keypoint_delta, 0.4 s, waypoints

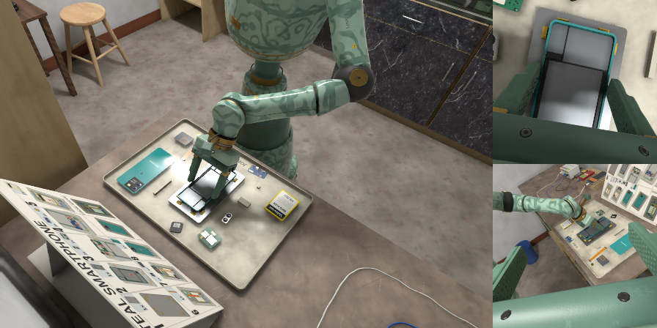R -261 312 959, 45 30 -84, -89 10 -44, 110. L -67 705 514, -31 86 -41, -79 0 61, 73. Camera 748, 5 77 64, 100 -6 0

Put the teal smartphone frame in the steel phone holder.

R500500500 L500506499508500494493500506
